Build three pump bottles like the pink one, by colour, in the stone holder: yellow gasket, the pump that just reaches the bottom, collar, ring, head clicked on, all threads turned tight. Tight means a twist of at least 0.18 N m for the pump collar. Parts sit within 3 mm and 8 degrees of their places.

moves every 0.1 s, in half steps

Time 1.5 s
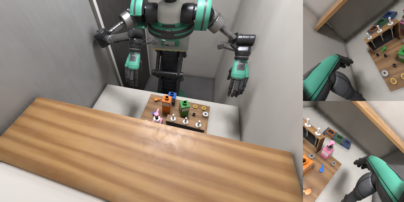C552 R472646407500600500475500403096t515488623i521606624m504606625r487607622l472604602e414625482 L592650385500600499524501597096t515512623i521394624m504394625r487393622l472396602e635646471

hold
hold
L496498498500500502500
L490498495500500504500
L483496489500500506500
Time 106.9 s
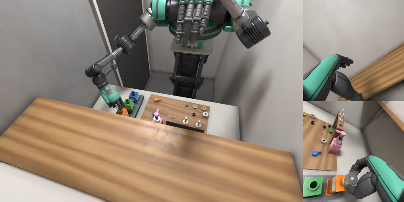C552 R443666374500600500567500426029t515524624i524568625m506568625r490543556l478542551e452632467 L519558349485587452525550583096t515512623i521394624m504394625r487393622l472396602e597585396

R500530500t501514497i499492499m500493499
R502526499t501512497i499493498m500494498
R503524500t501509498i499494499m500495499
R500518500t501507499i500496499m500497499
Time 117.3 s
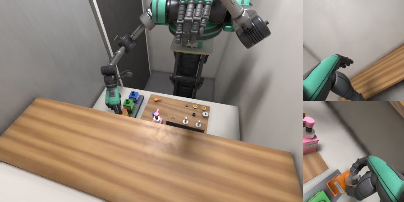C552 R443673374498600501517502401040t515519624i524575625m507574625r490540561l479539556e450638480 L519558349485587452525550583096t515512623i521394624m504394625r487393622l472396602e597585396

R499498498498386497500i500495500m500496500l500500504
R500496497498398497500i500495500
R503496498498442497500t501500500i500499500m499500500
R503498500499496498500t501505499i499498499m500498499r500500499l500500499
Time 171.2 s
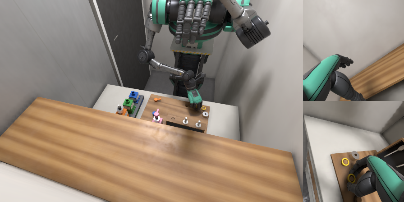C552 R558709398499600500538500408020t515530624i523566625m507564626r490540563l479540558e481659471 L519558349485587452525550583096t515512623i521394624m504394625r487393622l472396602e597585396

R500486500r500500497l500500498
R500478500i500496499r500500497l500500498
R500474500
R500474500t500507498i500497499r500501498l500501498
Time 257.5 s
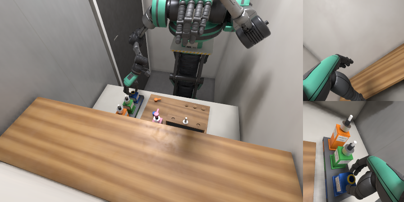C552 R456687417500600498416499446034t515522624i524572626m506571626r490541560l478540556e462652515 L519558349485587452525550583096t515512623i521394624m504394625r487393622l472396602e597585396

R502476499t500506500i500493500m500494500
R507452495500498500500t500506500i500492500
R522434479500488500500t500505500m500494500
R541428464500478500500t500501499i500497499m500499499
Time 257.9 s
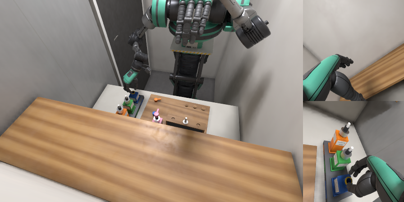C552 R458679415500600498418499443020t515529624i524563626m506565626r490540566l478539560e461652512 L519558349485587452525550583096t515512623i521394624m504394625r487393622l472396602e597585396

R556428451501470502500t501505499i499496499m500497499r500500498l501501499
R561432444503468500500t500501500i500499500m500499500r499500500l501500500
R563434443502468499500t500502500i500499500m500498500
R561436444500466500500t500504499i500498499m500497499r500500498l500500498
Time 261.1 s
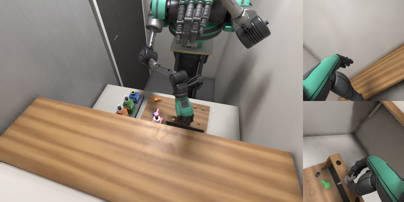C552 R532669349500600500522500402016t515532625i524562625m506562625r490540566l478539560e486640445 L519558349485587452525550583096t515512623i521394624m504394625r487393622l472396602e597585396

R501516502
R500506500
R500502500
hold
Rt500504500i500497500m500498501
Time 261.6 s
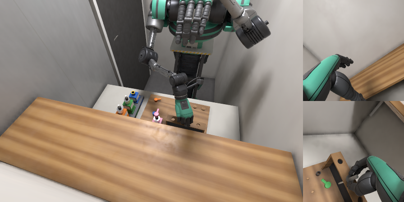C552 R532671349500600500522500402016t515532625i524562625m506562625r490540566l478539560e487641445 L519558349485587452525550583096t515512623i521394624m504394625r487393622l472396602e597585396

Rt500506500i500495500m500496501
Rt500506500i500494500m500495500
Rt500506500i500494500m500494500
Rt500500499i500499500m500494500
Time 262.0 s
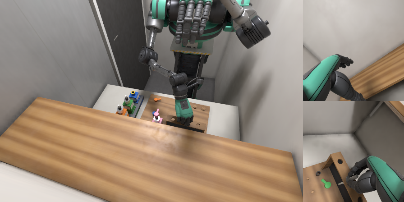C552 R532671349500600500522500402006t515536625i524558626m506557625r490540566l478539560e487641445 L519558349485587452525550583096t515512623i521394624m504394625r487393622l472396602e597585396

Rt500500499m500495500
Rt500504499i499496499m500499499
Rt500510498i499494499m500499499r500500498l501500499
R501498502t500509498i499495499m500500499r500500497l501500497
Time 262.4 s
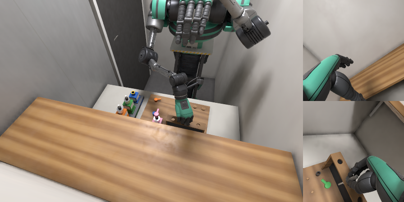C552 R532671349500600500522500402005t515536625i524557626m507554625r490540566l478539560e487641445 L519558349485587452525550583096t515512623i521394624m504394625r487393622l472396602e597585396

R501492502m500498499
R500482500m499496498r500500497
R499464498r500500497l500501498
R500452500
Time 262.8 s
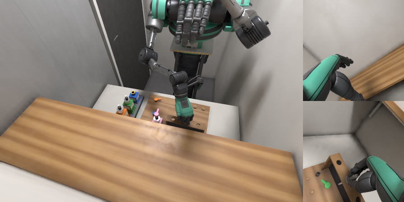C552 R531667349500600500522500402002t515538624i524555626m506555625r490540562l479539556e486640444 L519558349485587452525550583096t515512623i521394624m504394625r487393622l472396602e597585396

R501442502r500501498l500501498
R501438502
R500436500r500501499
R500438500i499496499r500501499
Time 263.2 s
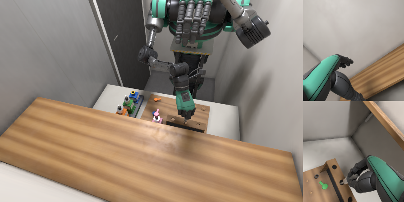C552 R532657349500600500522500402001t515538624i524555626m506554625r490541560l478540554e486636441 L519558349485587452525550583096t515512623i521394624m504394625r487393622l472396602e597585396

R500446500l500500499
R500456500
R500476500
hold
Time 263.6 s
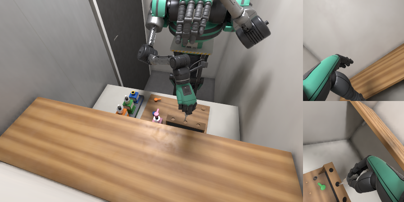C552 R532646349500600500522500402001t515538624i524555626m506554625r490542560l478540554e486632439 L519558349485587452525550583096t515512623i521394624m504394625r487393622l472396602e597585396

hold
R483494517e464492508
R462488537e442498522
R436494555e437520542
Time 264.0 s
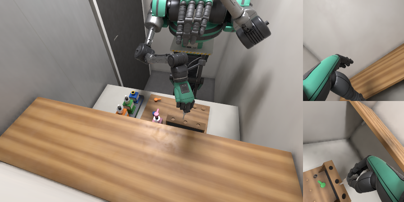C552 R528645352499600500522500402001t515538624i524555626m506554625r490542560l478540554e480632441 L519558349485587452525550583096t515512623i521394624m504394625r487393622l472396602e597586396

R424504569500500497500
R417512576
R415514577
R415514577500500500500
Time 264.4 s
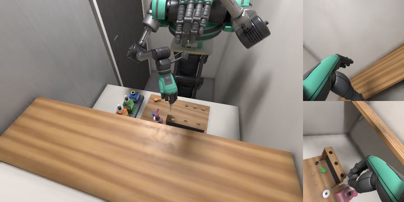C552 R512647367501600499521499402001t515538624i524555626m506554625r490542560l478540554e467638454 L519558349485587452525550583096t515512623i521394624m504394625r487393622l472396602e597586396

R415514577
R415514577500500497500
R415512577
R415512577
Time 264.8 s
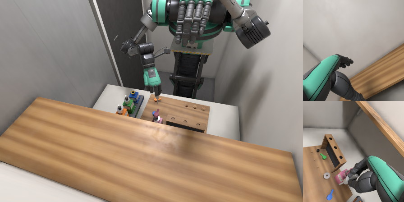C552 R495649382502600499521498402001t515538624i524555626m506554625r490542560l478540554e455641474 L519558349485587452525550583096t515512623i521394624m504394625r487393622l472396602e597586396

R415512577
R415514577502500499500
R415514577
R417514576500500497500
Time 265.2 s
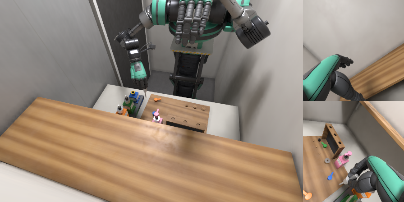C552 R477652398503600499521498402001t515538624i524555626m506554625r490542560l478540554e445636497 L519558349485587452525550583096t515512623i521394624m504394625r487393622l472396602e597586396

R418512575e485460611
R420512571e502478596
R427516566
R444522552
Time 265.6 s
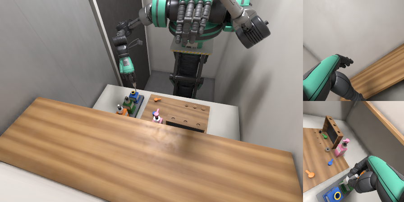C552 R463654411504600498522497402001t515538624i524555626m506554625r490542560l478540554e445631517 L519558349485587452525550583096t515512623i521394624m504394625r487393622l472396602e597586396

R463526534
R480518517
R492508506
R498502501500500500500
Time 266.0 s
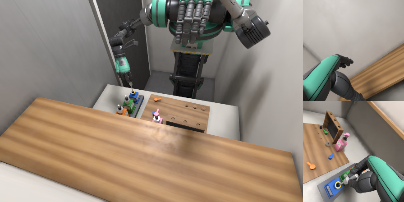C552 R456658418504600499522498402001t515538624i524555626m506554625r490542560l478540554e448633522 L519558349485587452525550583096t515512623i521394624m504394625r487393622l472396602e597586396

hold
hold
R502506499
R503512498
